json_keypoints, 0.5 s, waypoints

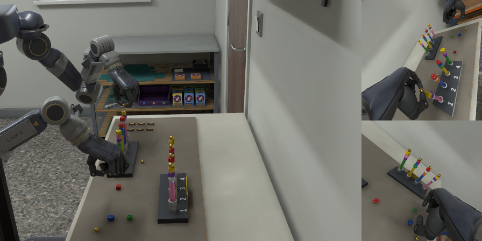R 423 -318 890, 0 0 -100, 100 1 0, 14, tips 17 26 106, 17 68 108, 7 44 74, -10 40 66, -21 39 59. L 420 85 939, 0 0 -100, -77 64 0, 2, tips 18 -34 106, 19 -57 108, 6 -44 63, -10 -43 56, -22 -42 51. Base. Camera 631 -1271 1462, -1 92 -39, 100 0 -3
{"right": {"points": [423.2, -318.2, 1010.4, 405.9, -317.9, 890.4, 440.3, -317.7, 890.4], "thumb": [17.5, 26.4, 106.4], "index": [17.2, 68.0, 108.0], "middle": [6.5, 43.6, 73.8], "ring": [-9.9, 40.1, 65.8], "little": [-21.4, 38.8, 59.2]}, "left": {"points": [419.8, 85.8, 1058.6, 411.7, 92.5, 938.5, 428.6, 78.4, 938.6], "thumb": [18.4, -34.0, 106.0], "index": [19.0, -57.4, 107.8], "middle": [6.4, -44.5, 62.7], "ring": [-9.9, -43.1, 55.8], "little": [-21.7, -41.8, 50.5]}, "base": [0.0, 0.0, 0.000]}

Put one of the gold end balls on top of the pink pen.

{"right": {"points": [423.3, -318.3, 1010.4, 406.0, -318.0, 890.4, 440.3, -317.8, 890.3], "thumb": [17.5, 26.5, 106.4], "middle": [6.5, 43.7, 73.4], "ring": [-9.9, 40.0, 65.8], "little": [-21.1, 38.8, 59.2]}, "left": {"points": [418.0, 86.6, 1056.1, 410.2, 93.0, 936.1, 425.6, 80.2, 936.1], "thumb": [18.7, -37.2, 104.7], "index": [19.4, -53.0, 106.1], "ring": [-10.1, -43.4, 55.6], "little": [-21.3, -41.8, 50.4]}, "base": [-0.1, 0.2, 0.000]}
